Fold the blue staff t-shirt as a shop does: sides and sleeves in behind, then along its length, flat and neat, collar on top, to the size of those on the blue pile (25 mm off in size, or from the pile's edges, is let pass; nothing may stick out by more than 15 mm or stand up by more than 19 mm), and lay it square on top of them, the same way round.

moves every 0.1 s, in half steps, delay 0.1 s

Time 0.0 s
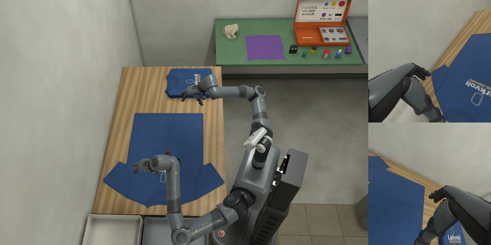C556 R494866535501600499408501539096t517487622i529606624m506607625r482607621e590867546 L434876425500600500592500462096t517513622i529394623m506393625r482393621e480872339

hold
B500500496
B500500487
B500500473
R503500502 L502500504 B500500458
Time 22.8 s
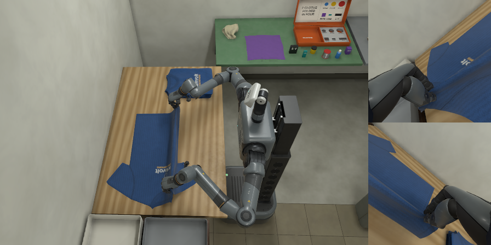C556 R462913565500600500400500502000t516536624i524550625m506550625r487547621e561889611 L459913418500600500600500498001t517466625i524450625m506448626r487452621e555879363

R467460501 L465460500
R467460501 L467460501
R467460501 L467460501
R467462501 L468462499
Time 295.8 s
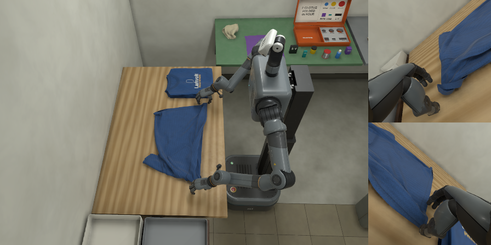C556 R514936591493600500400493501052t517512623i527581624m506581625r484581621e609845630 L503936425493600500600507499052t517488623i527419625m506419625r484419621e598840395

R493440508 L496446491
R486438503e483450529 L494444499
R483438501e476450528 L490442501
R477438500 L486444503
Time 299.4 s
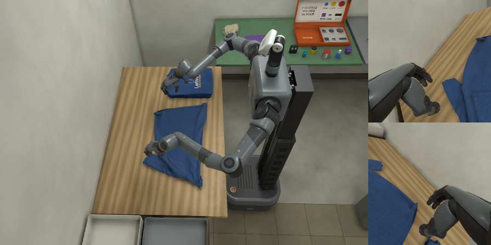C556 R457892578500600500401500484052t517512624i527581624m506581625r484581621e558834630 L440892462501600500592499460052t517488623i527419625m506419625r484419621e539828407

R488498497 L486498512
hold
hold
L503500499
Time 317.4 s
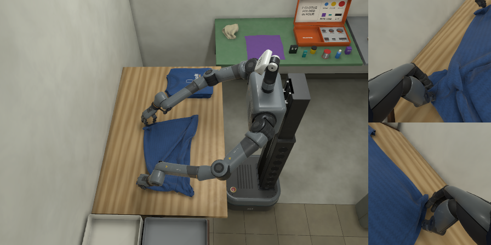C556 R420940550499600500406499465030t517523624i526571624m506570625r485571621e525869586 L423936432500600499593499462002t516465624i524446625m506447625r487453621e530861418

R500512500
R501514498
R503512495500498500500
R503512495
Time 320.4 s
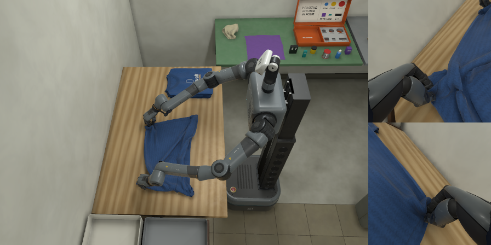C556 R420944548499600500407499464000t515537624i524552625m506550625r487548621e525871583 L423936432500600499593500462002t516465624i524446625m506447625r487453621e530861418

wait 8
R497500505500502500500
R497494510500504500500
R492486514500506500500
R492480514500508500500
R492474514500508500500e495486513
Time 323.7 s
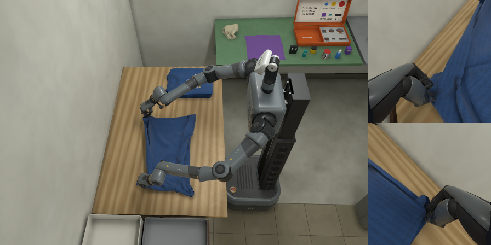C556 R416929558498600500402498482000t515538624i524553625m506550625r487548621e525866592 L424933432499600500593501463002t516465624i524446625m506447625r487453621e532860415

R511476516500506504500 L507472504501494505500
R512474519500506504500 L508470502501494505500
R511472521500506504500 L509468505502494504500
R513472522499506506500 L509466505502494504500e515480479
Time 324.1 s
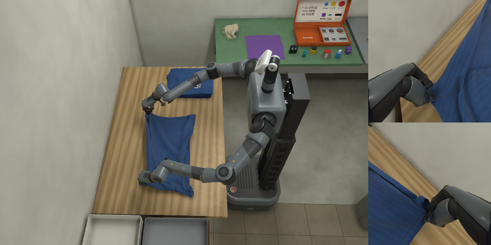C556 R418924562495600500401495486000t515538624i524553625m506550625r487548621e528867599 L425927433495600501595505468002t516465624i524446625m506447625r487453621e536859410

R514472520499506506500 L509466505501494505500e515482479
R514472523500508504500 L510466503501494505500
R514472523500508504500 L510466503501494505500
R513472522500506504500 L508466502501492505500
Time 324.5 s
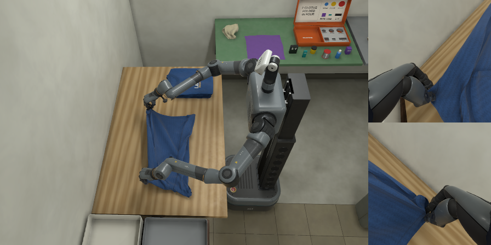C556 R421918566490600499401490491000t515538624i524553625m506550625r487548621e532867606 L427920435491600502596509472002t516465624i524446625m506446625r487453621e539856406

R511474521501506505500e515490525 L510470503501492505500
R511474521501506505500 L508468502501494505500
R511476521500506504500 L506470501500494504500
R509478520500506504500 L507474500501494503500
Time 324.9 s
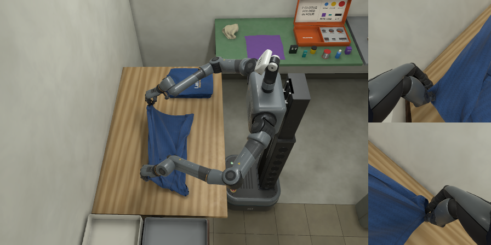C556 R423912570486599500401486496000t515539624i524553625m506550626r487548621e535865611 L428913436486599502596514477002t516465624i524446625m506446626r487453621e543854402

R509480520500506504500 L507476500501496503500
R509482517 L505478499501496503500
R507484516501504503500 L504482498501496503500
L502490497
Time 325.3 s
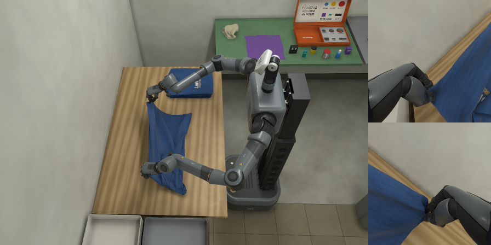C556 R425907573483599499401483500000t515539624i524553625m506550625r487548621e538865615 L429907437484599503597517481002t516465624i524446625m506446626r487453621e545853401

hold
hold
hold
hold
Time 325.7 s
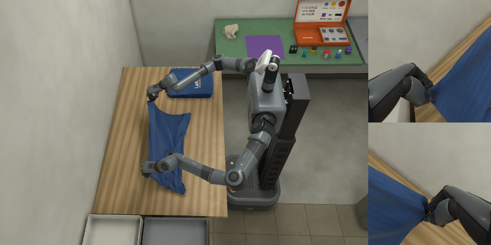C556 R426906574482598500402482501000t515539624i524553625m506550625r487548621e539865616 L429906438483598503597517482002t516465624i524446625m506446626r487453621e545852400

hold
hold
R500500504
hold
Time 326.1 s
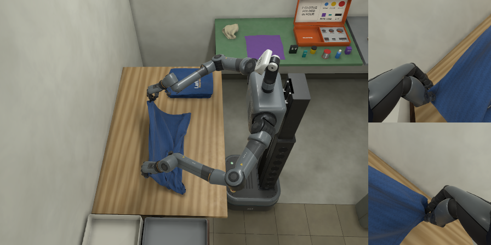C556 R426906574482598500402482501000t515539624i524553625m506550625r487548621e539865616 L429906438483598503597517482002t516465624i524446625m506446626r487453621e545852400

hold
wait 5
R506492506 L506490494
R511480504 L512480496499498502500
R516472505502500501500 L515472495
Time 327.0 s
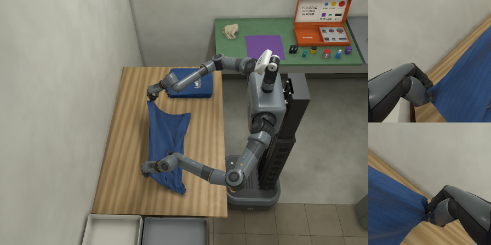C556 R426905574482598500402482501000t515539624i524553625m506550625r487548621e539865616 L430905438483598503597518482002t516465624i524446625m506446626r487453621e545852400

R520468505 L516470496499496502500
R521466503501500503500 L518466497
R521462503 L520462498
R523460504 L523458497499498502500
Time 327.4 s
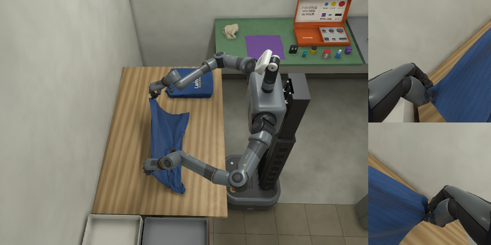C556 R430898574480598500402480501000t515539624i524553625m506550625r487548621e542863620 L434898438481598503597519484002t515465624i524446625m506446626r487453621e549849397

R526458504502500501500 L523458497499496502500
R527456502 L523456497499496502500
R526454504501500503500e513476522 L524454498
R526454504 L524454498502496501500
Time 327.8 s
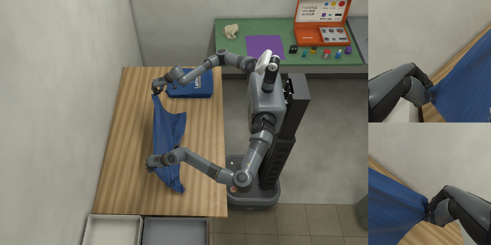C556 R436889574479598500402479500000t515539624i524553625m506550625r487548621e544860623 L438888439479598502597521486002t515465624i524446625m506446626r487453621e553844394

R527454502 L524454498
R527454502500500500500 L524456498499498502500
R527456502501500503500 L523458497499498502500
R524458503 L520458498499496502500
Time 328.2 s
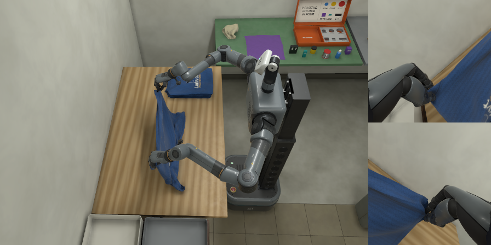C556 R441879574478597500403478500000t515539624i524553625m506550625r487548621e547856627 L443879439478597502597522487002t515465624i524446625m506446626r487453621e557838392

R522460502 L520458498
R520462502502500501500 L519462500500498500500
R520466502 L517466499502498501500
R518472501 L515472498
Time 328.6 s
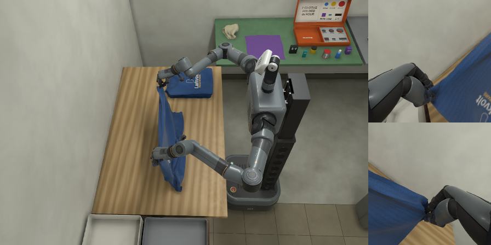C556 R446871574476597500403476500000t515539624i524553625m506550625r487548621e549852630 L447870440477597502597523489002t515465624i524446625m506446626r487453621e561833391

R513476501500500500500 L513476498499498502500
R506486501 L507486497
Le502488501
hold
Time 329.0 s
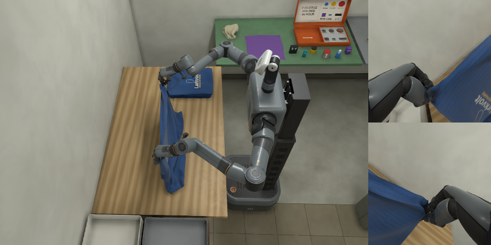C556 R448866574476597500403476500000t515539624i524553625m506550625r487548621e550850631 L450866440475597502596525490002t515465624i524446625m506446626r487453621e563829390

R499500502
hold
hold
hold
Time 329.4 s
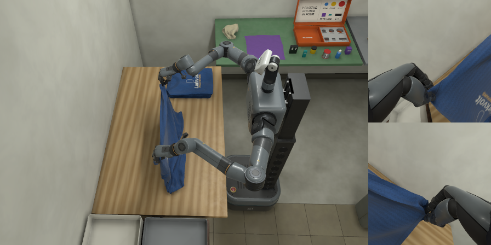C556 R448866573476597500403476500000t515539624i524553625m506550625r487548621e550850631 L450866440476597502596525490002t515465624i524446625m506446626r487453621e564828390

L499500497
hold
hold
hold
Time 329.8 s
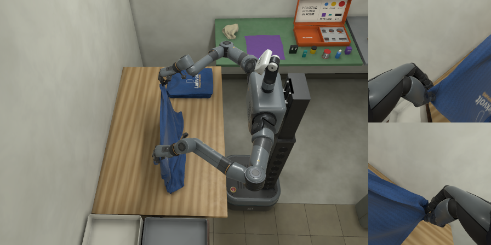C556 R448867573476597500403476500000t515539624i524553625m506550625r487548621e550850631 L450866440476597502596524490002t515465624i524446625m506446626r487453621e564828390

hold
hold
hold
hold
hold
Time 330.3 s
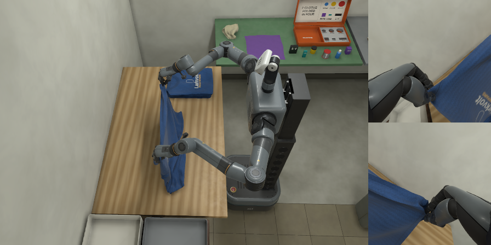C556 R448866573476597500403476500000t515539624i524553625m506550625r487548621e550850631 L450866440476597502596525490002t515465624i524446625m506446626r487453621e564828390

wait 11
R499498502 L499498497
R499490502e502488501 L499490497e500492500
R499478502e502476501 L499480497e500478500
R501466503e502466501 L500468496e500466500
R501458503e502458501 L500458496e500458500
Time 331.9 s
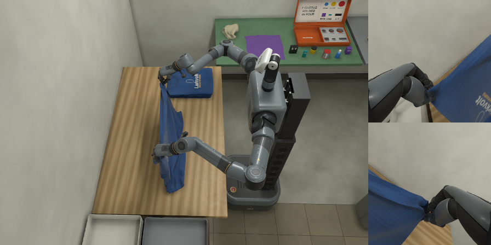C556 R448863573476597500403476500000t515539624i524553625m506550625r487548621e550848631 L450863440476597502596524490002t515465624i524446625m506446626r487453621e563826390

R501450503e500452500 L500450496e500452500
R499442502e497450501 L499442497e500450500
R499450502e498456499 L499452497e500456500
R499456502e500456500 L500458496e500458500
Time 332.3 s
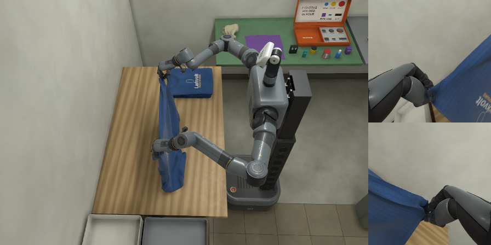C556 R448852573476597500403476500000t515539624i524553625m506550625r487548621e550838631 L450851440475597502596525490002t515465624i524446625m506446626r487453621e563816390

R499458502e502456501 L500458496e500456500
R499454502e500454500 L499452497e500454500
R501454503e502456501 L499454497e499454502
R501458503e502458501 L499458497e500458500
